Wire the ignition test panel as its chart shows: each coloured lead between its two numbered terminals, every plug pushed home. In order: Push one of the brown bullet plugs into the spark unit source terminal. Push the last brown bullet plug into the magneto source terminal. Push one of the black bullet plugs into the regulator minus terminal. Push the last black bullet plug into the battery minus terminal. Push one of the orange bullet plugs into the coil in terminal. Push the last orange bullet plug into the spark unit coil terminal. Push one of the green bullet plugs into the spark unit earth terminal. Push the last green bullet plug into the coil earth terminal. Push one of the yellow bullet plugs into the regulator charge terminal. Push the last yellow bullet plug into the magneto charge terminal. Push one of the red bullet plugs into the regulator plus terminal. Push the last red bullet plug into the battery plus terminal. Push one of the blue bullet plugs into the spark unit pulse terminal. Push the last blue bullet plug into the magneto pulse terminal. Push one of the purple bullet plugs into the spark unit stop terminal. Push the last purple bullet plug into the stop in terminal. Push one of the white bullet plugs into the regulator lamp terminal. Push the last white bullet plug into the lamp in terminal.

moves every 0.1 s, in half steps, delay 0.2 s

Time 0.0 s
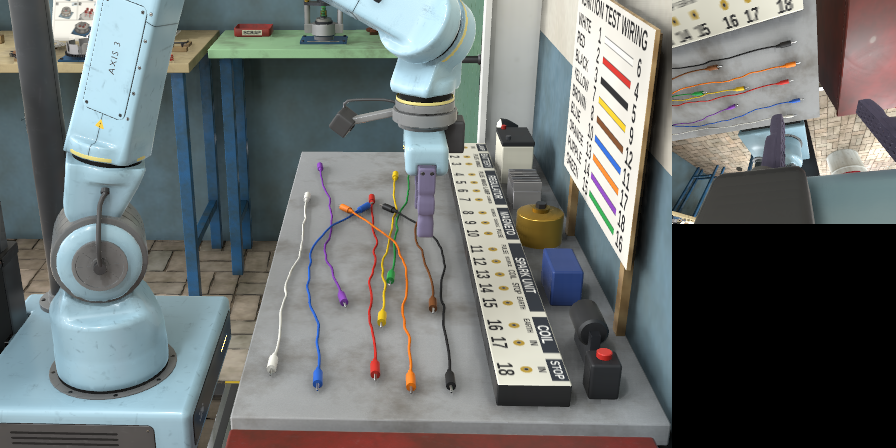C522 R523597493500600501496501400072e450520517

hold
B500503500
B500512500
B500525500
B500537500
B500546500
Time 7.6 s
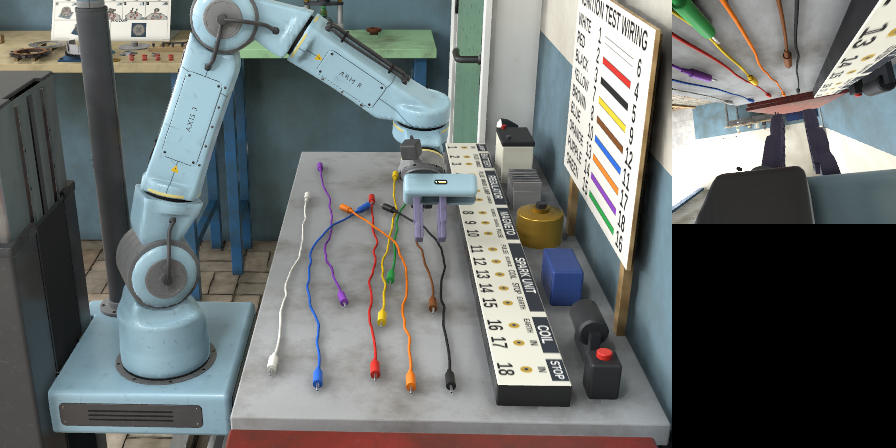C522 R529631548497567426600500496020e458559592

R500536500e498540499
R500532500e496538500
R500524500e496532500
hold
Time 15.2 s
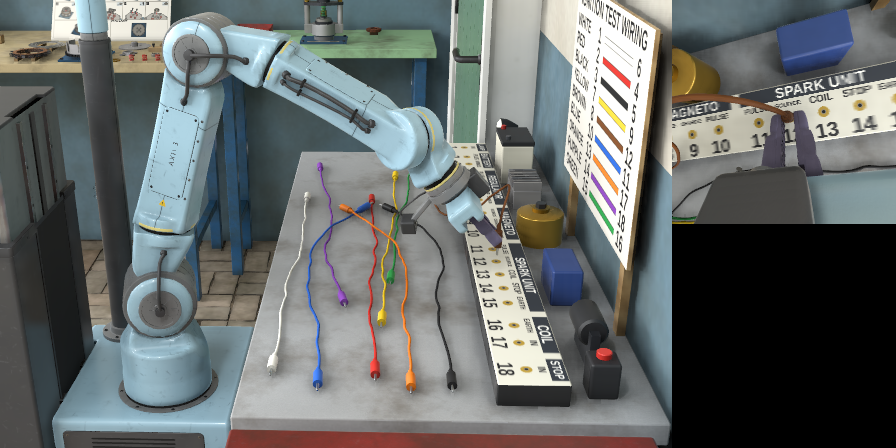C522 R558637563565576497496500400011e450569582

R500512500
R499510502
R500512500
R502514501
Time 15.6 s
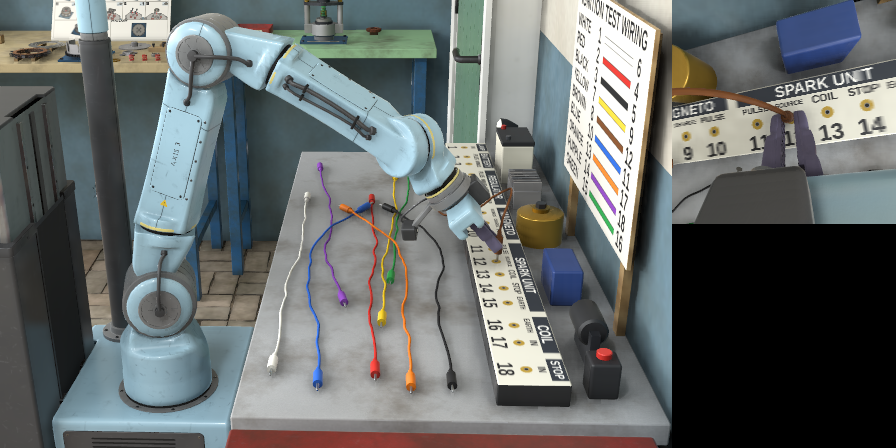C522 R558639563565576497496499400011e451569582

hold
hold
hold
R502508501
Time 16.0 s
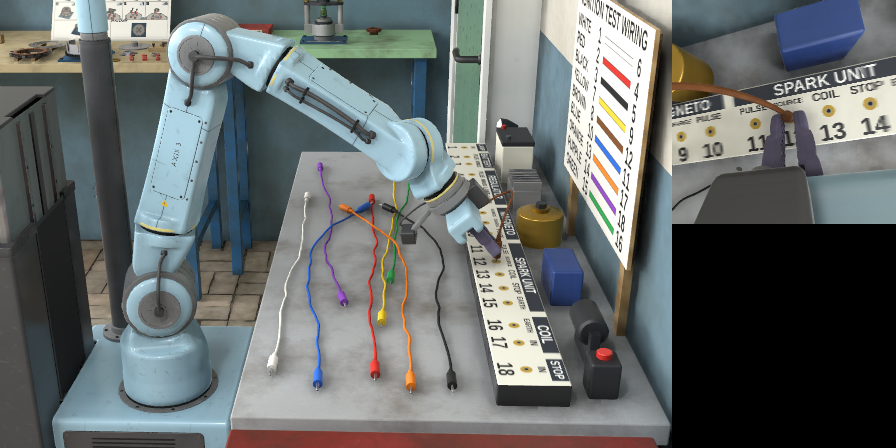C522 R558641563565576497496499400011e452569582

R502514501
R502520501
R502524501
R502524501
R502522501
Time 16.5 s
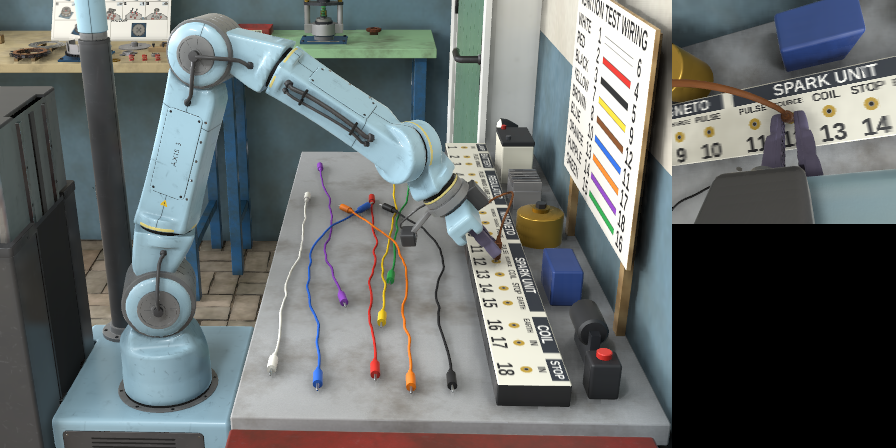C522 R558641563567575497496499400011e452569582

R502516501
hold
hold
R502510501
R502502501
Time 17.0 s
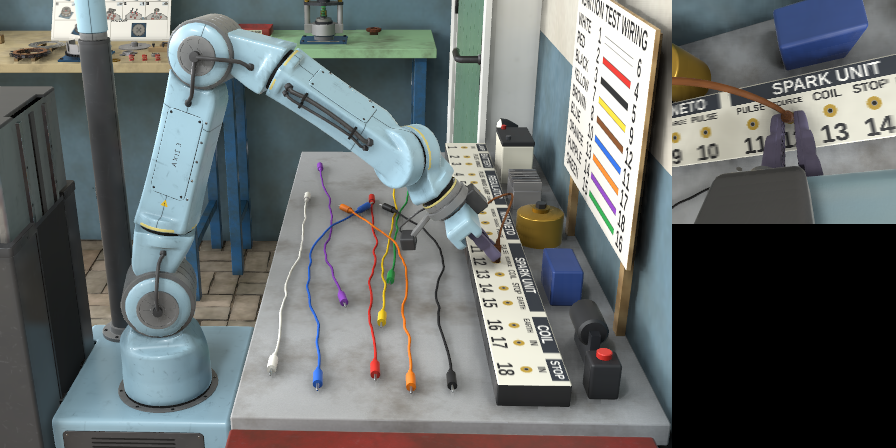C522 R558643563567574497496499400011e452569582

R502500501501500503500
R502498501
hold
R502496501
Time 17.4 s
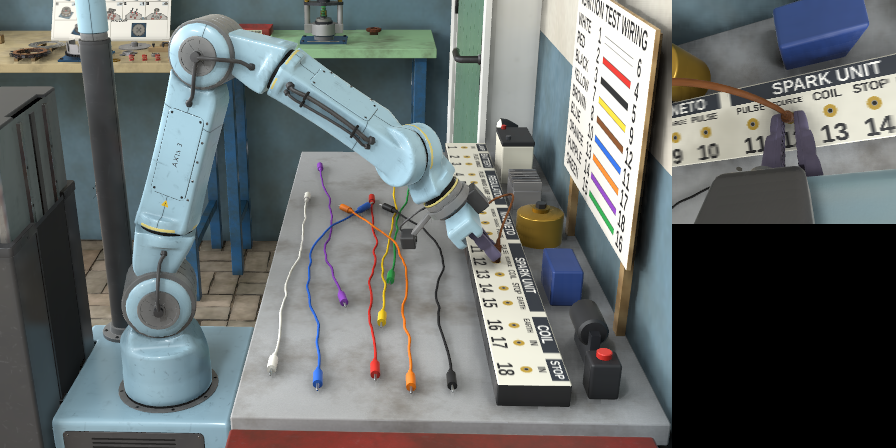C522 R558642563566575497496500400011e452570582

hold
hold
R502496501501500498510
hold
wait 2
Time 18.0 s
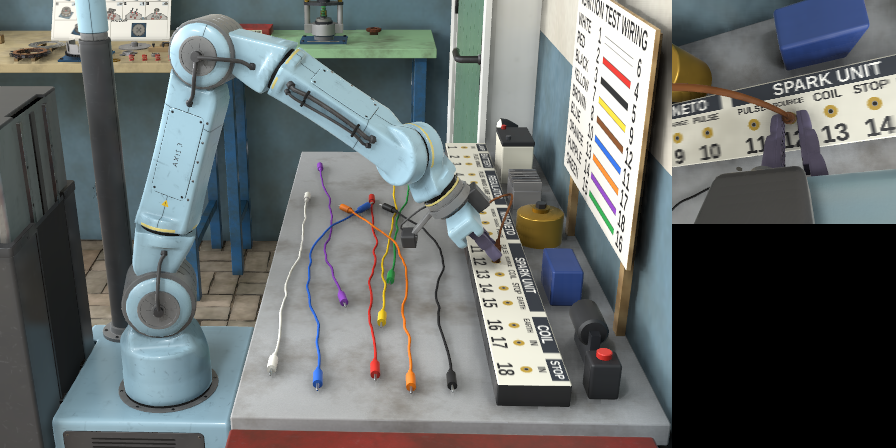C522 R558642563566575497496500400018e452570582

R499502502
R497502505
R490496506
R480490503
R468476501
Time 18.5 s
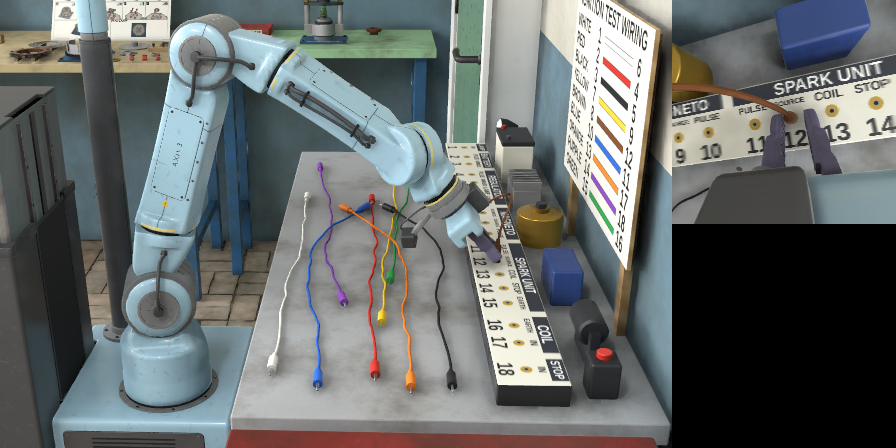C522 R558642564566575497496500400021e452569582

R456458502
R448440504504502505500
R445432505511510510500
R448430513517516516500
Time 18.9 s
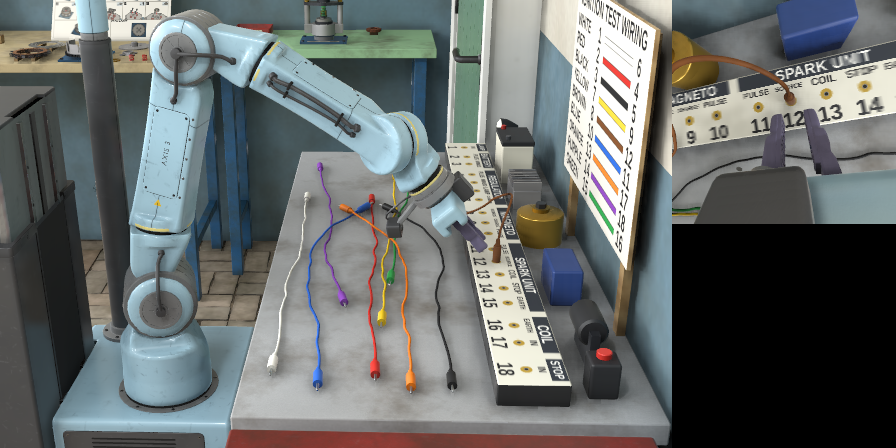C522 R551637564566575497496500400021e443568581

R456436529521520520500
R467448546523522521500
R480464564521522520500
R495478579523522521500
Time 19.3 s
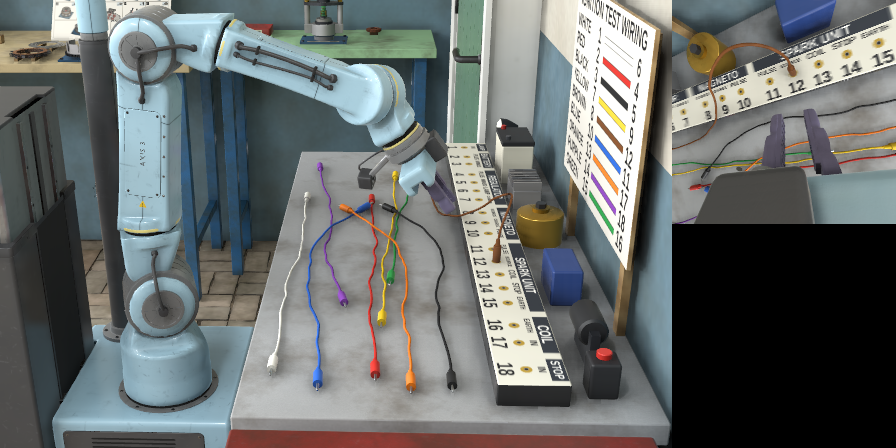C522 R540622568557582500484511402021e430566579

R504492586523520521500
R509498586523520521500
R511500587523522521500
R510500584523520521500
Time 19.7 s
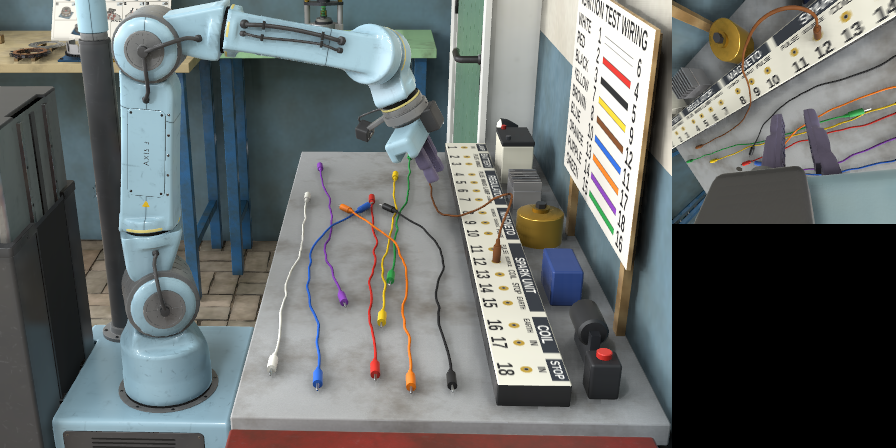C522 R537616583545589505466522409021e433566581

R510502584523520521500
R511500583524520519500
R511500583524520519500
R510500584523522521500
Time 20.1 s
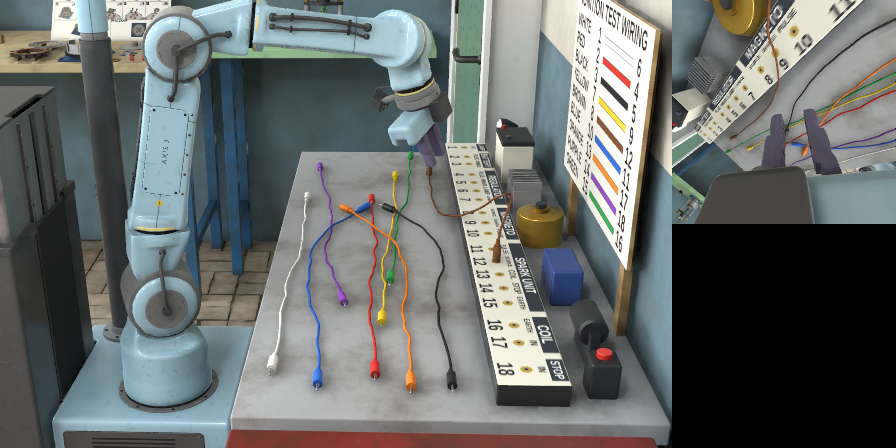C522 R539616602531594515447530420021e442567585

R510502584521522520500
R508502583522520518500e537514533
R508500583524520519500e535514532
R510500584524522519500
